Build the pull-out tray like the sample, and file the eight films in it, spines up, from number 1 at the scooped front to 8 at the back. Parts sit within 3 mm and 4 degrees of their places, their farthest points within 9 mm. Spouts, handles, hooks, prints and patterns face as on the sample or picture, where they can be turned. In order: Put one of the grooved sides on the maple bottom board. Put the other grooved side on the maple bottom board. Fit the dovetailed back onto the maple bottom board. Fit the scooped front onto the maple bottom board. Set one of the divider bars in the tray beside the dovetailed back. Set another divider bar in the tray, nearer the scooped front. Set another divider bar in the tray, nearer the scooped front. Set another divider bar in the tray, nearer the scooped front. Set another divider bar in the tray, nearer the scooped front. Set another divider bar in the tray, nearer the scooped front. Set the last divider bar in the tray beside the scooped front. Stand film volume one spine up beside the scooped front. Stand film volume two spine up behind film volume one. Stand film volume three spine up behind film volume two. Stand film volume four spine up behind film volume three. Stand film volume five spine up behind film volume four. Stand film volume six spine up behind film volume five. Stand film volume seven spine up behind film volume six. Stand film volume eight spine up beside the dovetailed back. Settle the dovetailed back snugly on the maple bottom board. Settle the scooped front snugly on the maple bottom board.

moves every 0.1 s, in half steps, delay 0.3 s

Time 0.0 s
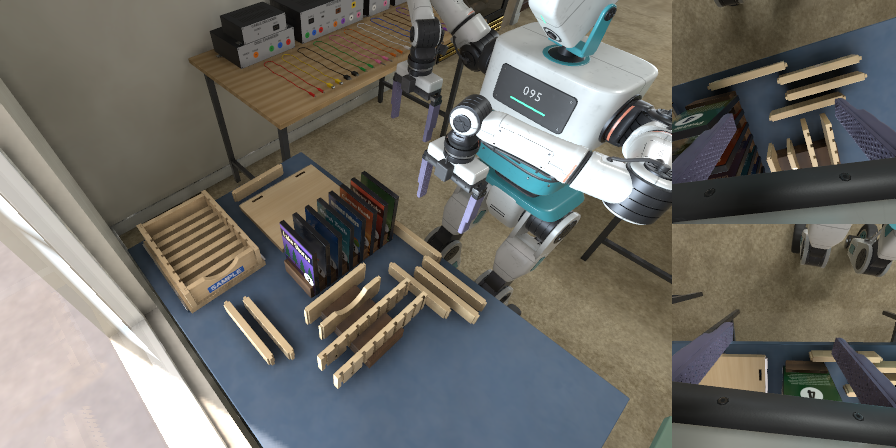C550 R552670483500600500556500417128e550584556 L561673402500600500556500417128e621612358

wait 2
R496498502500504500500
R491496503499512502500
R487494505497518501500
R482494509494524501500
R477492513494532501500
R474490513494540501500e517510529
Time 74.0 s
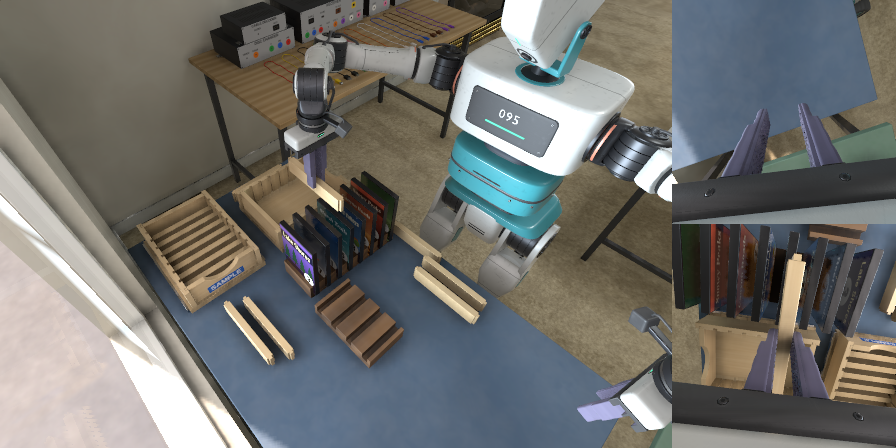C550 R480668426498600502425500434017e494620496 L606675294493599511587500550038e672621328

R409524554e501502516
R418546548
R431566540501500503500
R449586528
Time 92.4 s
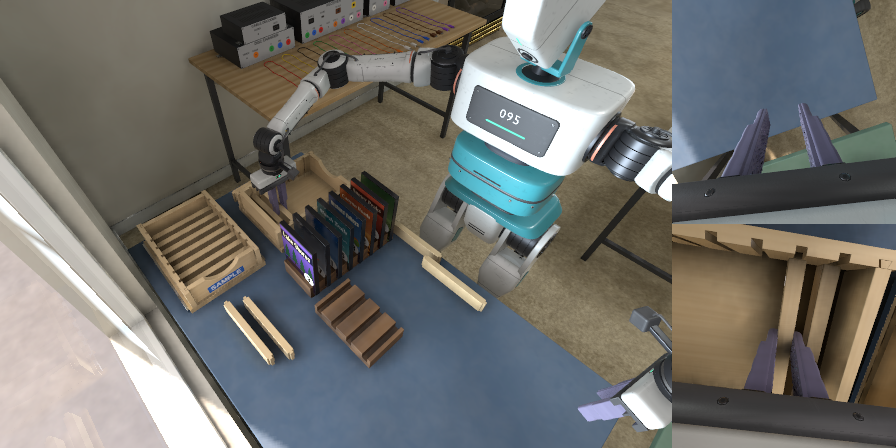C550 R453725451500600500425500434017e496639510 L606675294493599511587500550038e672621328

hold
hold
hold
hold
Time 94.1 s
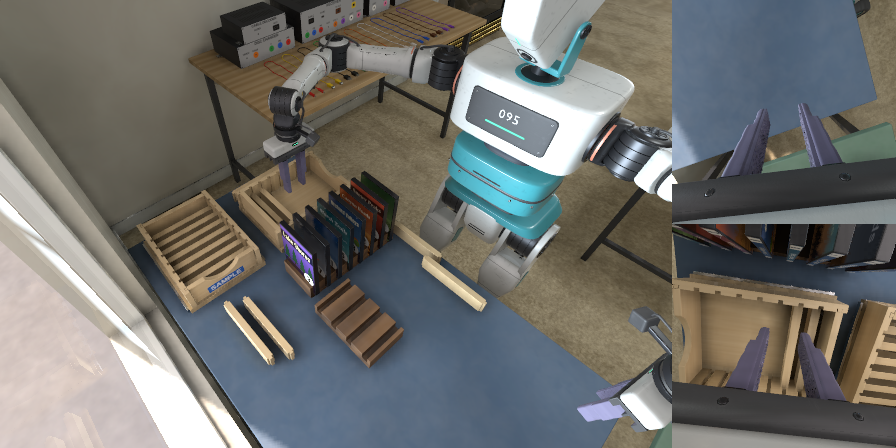C550 R472687441500600500425500434038e496628512 L606675294494599511587500550038e672621328

R594492451e492494458
R596498449e492492451
R594500451
R594500451498498499500
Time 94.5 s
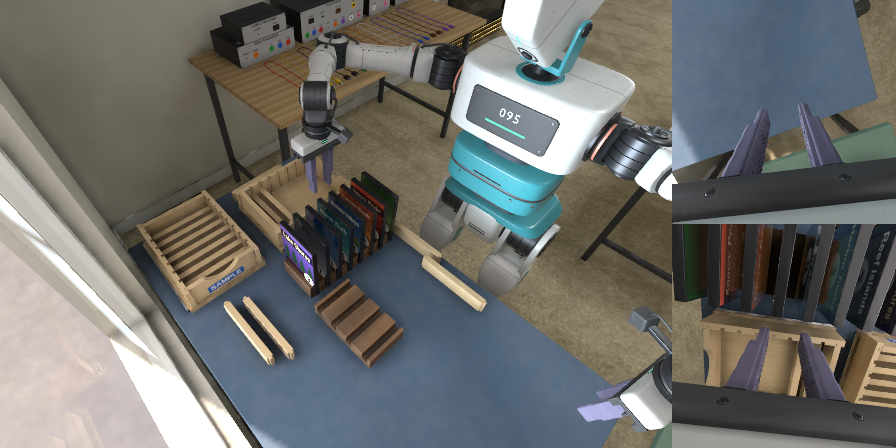C550 R492681431500600500425500434038e495625505 L606675294494599511587500550038e672621328

R594500451
R596500449
R596500449
R596500452
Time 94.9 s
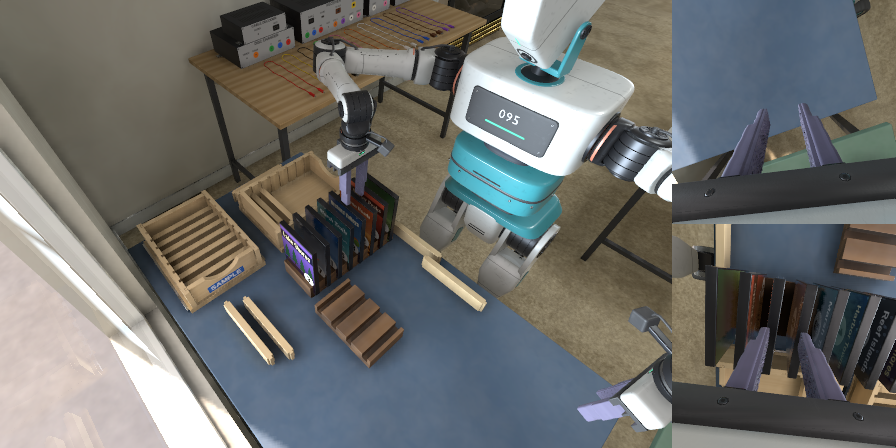C550 R513681420500600500426500433038e493624492 L606675294494599511587500550038e672621328

R594502451
R593508453e525490410
R591518453
R587536455
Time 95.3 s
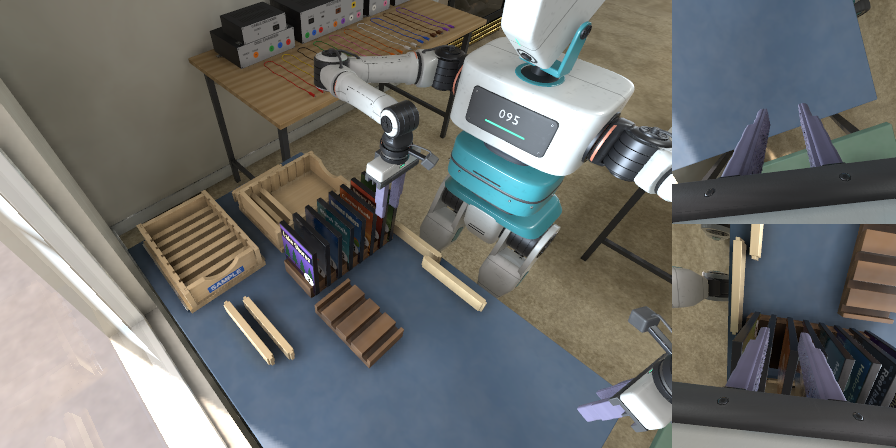C550 R535681409500600500426500433038e496623473 L606675294494599511587500550038e672621328

R582554459
R573566461500498500500
R569572463
R568574464498500499500
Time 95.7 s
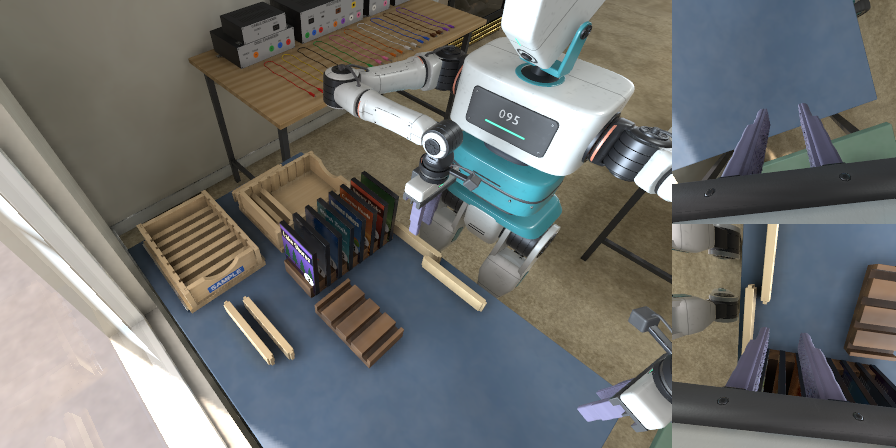C550 R554689399500600500425500433038e503624454 L606675294494599511587500550038e672621328

R565574465
R558566469
R550554474
R534538482
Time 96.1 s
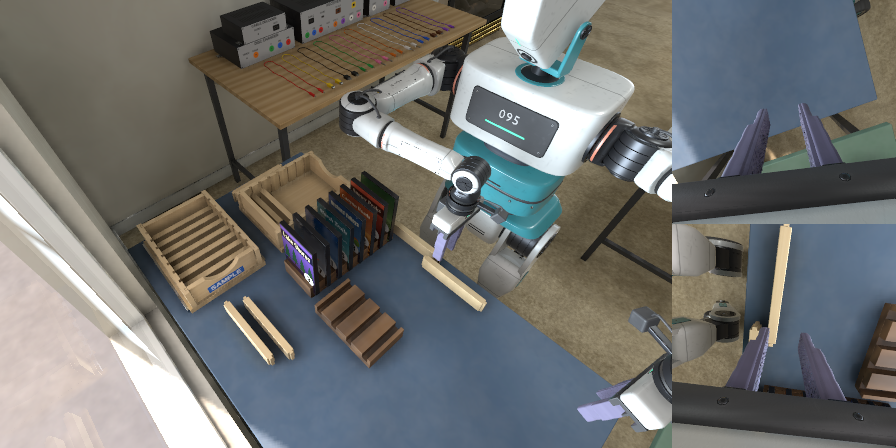C550 R569705391500600501426500433038e513633440 L606675294494599511587500550038e672621328

R521524490
R509510494
hold
hold
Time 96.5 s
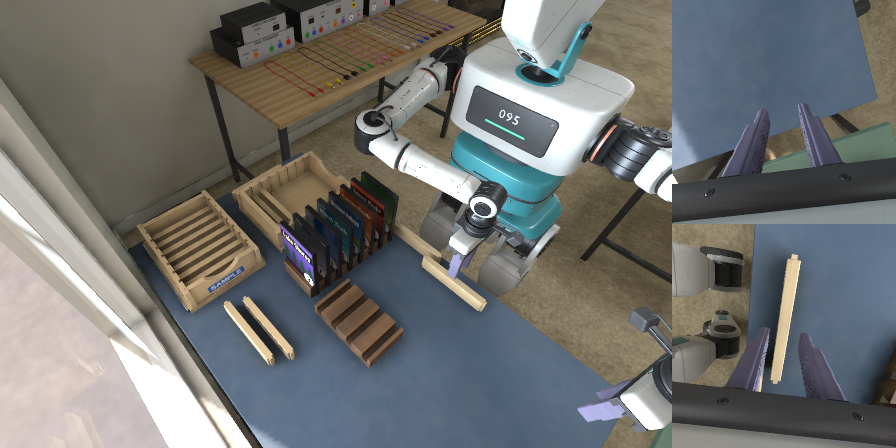C550 R578714387500600500426500433038e520638434 L606675294494599511587500550038e672621328

R499508502
R500518500
R498530499
R498542499
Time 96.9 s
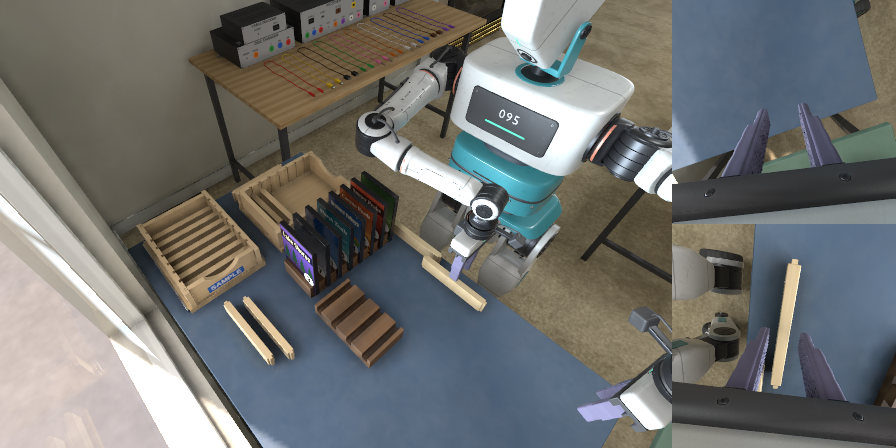C550 R578715387500600500426500433038e520639434 L606675294494599511587500550038e672621328

R498548499
R500546500
R500534500
R500520500
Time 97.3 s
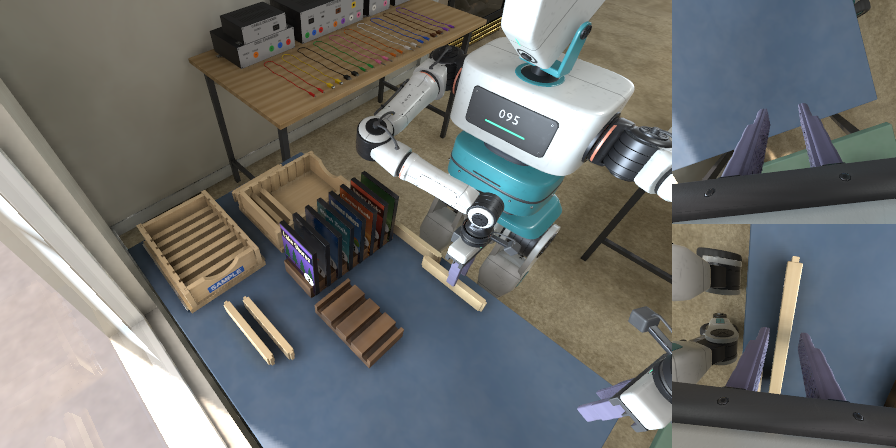C550 R578724386500600500426500433038e521644434 L606675294494599511587500550038e672621328

R500508500
hold
hold
R500500500500500500462
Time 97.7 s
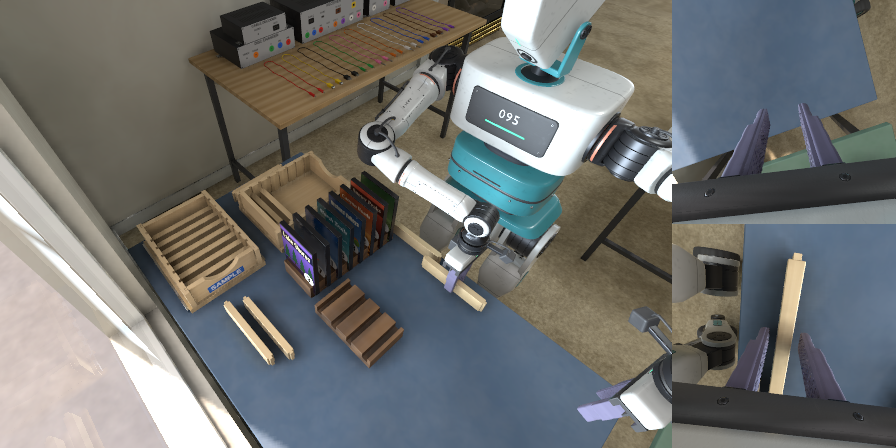C550 R578729386500600500426500433038e521646434 L606675294494599511587500550038e672621328

hold
hold
hold
hold
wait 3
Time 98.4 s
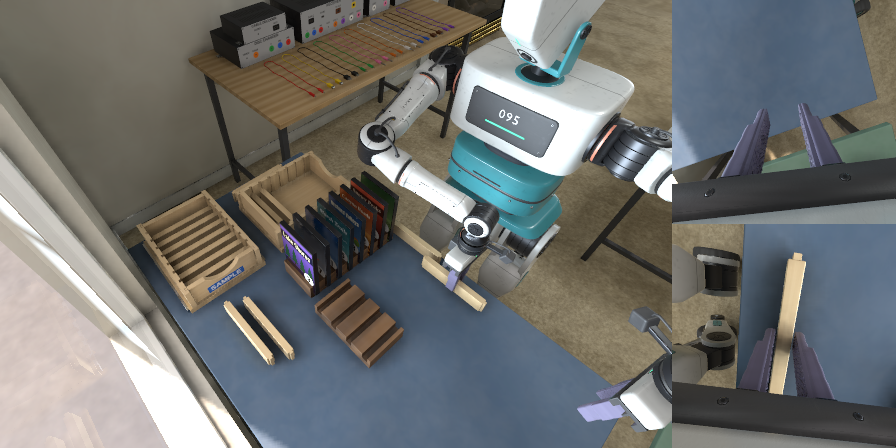C550 R578729386500600500426500433017e521646434 L606675294494599511587500550038e672621328

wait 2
R500490500
R500474500
R500450500
R500428500
R496410502
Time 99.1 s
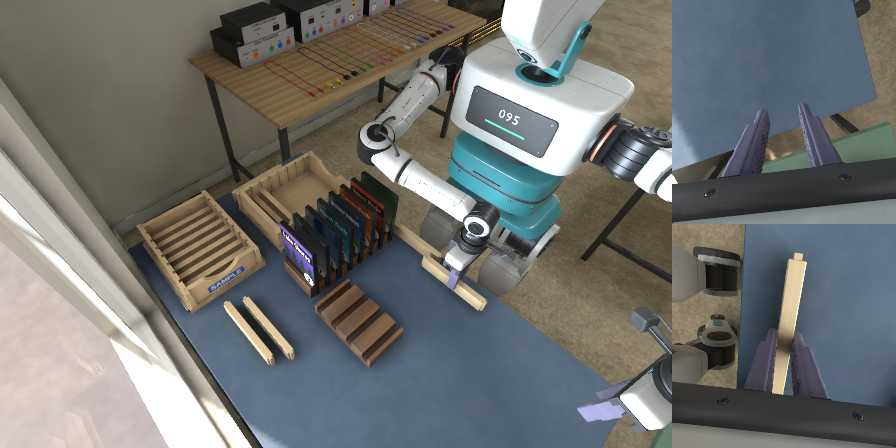C550 R578727386500600500426500433017e521645434 L606675294494599511587500550038e672621328

R492400504
R481400514
R466404521
R452412528
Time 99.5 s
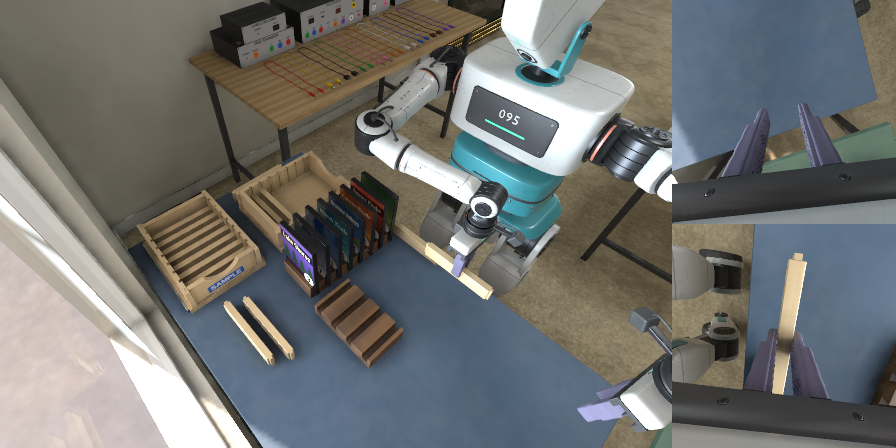C550 R577708387500600499426500433017e518635434 L606675294494599511587500550038e672621328

R442420535
R437424539
R434426540
R431432540
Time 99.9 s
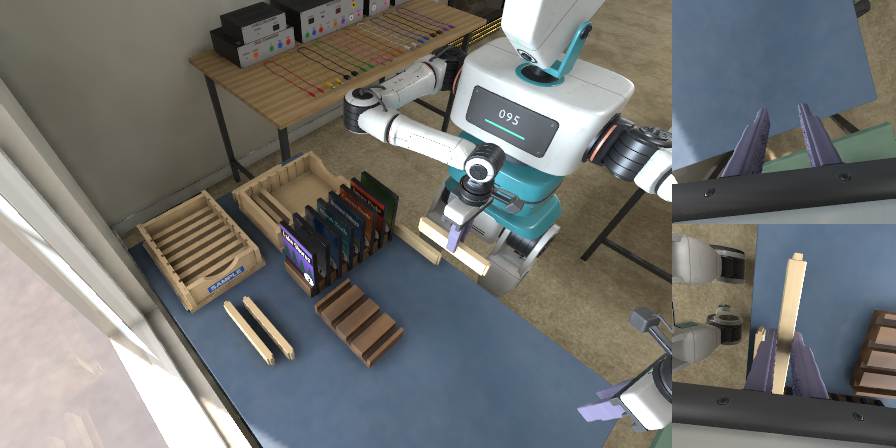C550 R567688393500600499426500433017e510625443 L606675294493599511587500550038e672621328

R426440544
R418458548503500502500e467476577
R412474551e471472584
R410488553e474482591
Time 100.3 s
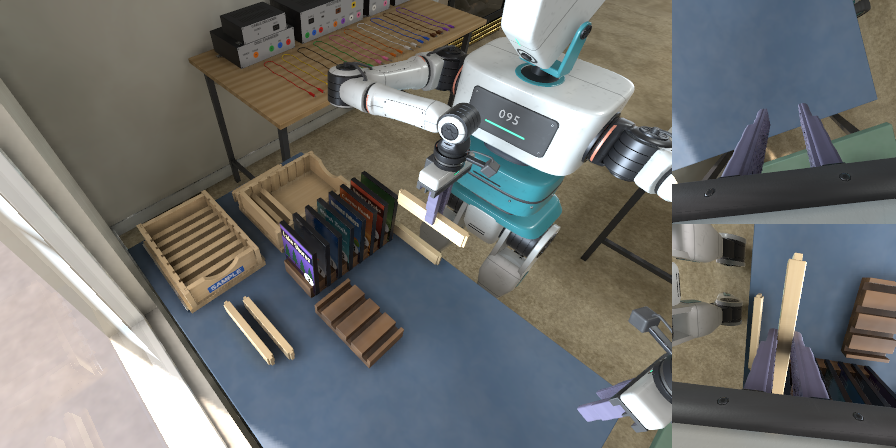C550 R552672402500600499426500433017e502618458 L606675294493599511587500550038e672621328

R409496554502502501500
R409500554
R409500554503500502500
R408500556
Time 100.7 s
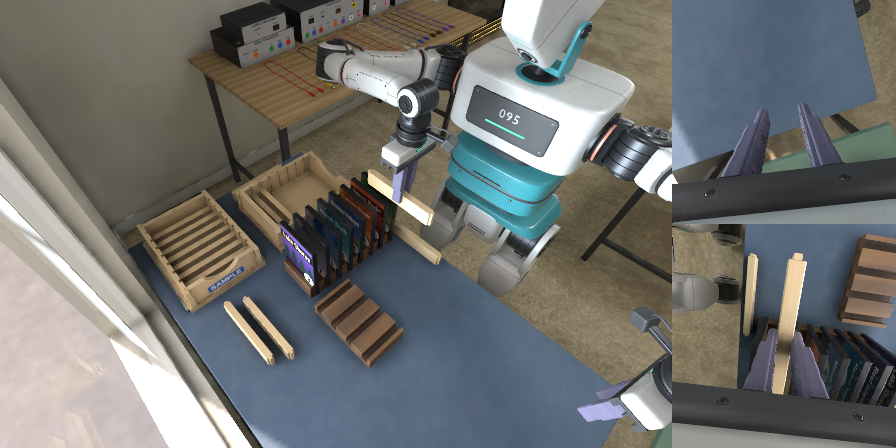C550 R532669414500600500426500433017e496615478 L606675294493599511587500550038e672621328

R407500555
R408500553501502503500
R409500554502502504500
R409498554
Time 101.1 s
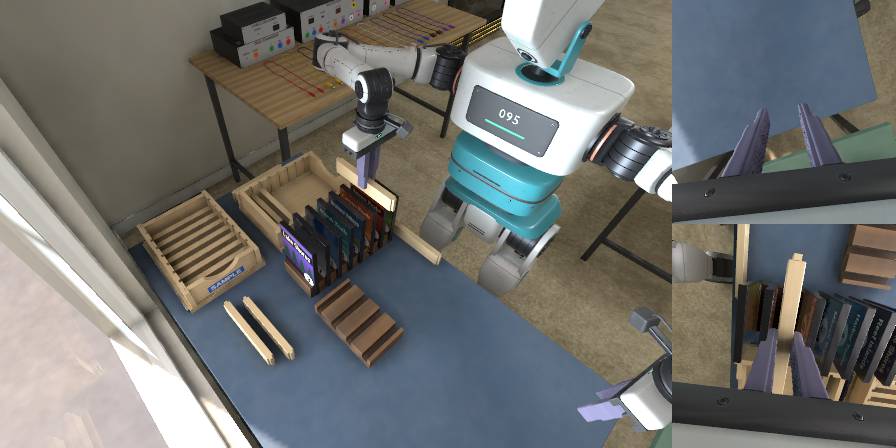C550 R511669426499600502426501433017e494619496 L606675294493599511587500550038e672621328

R408498553e510500548
R408500553502500501500
R409502554
R412514554
